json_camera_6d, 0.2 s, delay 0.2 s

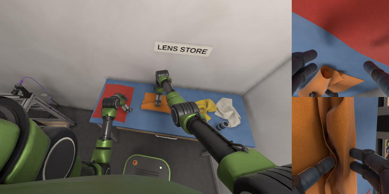R 90 54 937, -11 95 29, -11 28 -95, 22, tips 0 -18 144, 12 22 147, -12 22 147. L -128 57 914, 41 34 84, -33 -81 49, 72, tips 0 45 146, 12 -44 147, -12 -44 146. Base. Camera 1710, 0 -51 -86
{"right": {"position": [0.090, 0.054, 0.937], "rotation": [0.988, 0.136, -0.079, -0.115, 0.277, -0.954], "gripper": 0.022, "thumb": [0.000, -0.018, 0.144], "index": [0.012, 0.022, 0.147], "middle": [-0.012, 0.022, 0.147]}, "left": {"position": [-0.128, 0.057, 0.914], "rotation": [-0.851, 0.476, 0.221, -0.326, -0.809, 0.488], "gripper": 0.072, "thumb": [0.000, 0.045, 0.146], "index": [0.012, -0.044, 0.147], "middle": [-0.012, -0.044, 0.146]}, "base": [0.000, 0.000, 0.000]}

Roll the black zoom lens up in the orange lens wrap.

{"right": {"position": [0.093, 0.040, 0.947], "rotation": [0.988, 0.136, -0.078, -0.134, 0.472, -0.872], "gripper": 0.048, "thumb": [0.000, -0.032, 0.146], "index": [0.012, 0.034, 0.147], "middle": [-0.012, 0.034, 0.147]}, "left": {"position": [-0.128, 0.057, 0.914], "rotation": [-0.851, 0.476, 0.221, -0.326, -0.809, 0.488], "gripper": 0.072, "thumb": [0.000, 0.046, 0.146], "index": [0.012, -0.044, 0.147], "middle": [-0.012, -0.044, 0.146]}, "base": [0.000, 0.000, 0.000]}
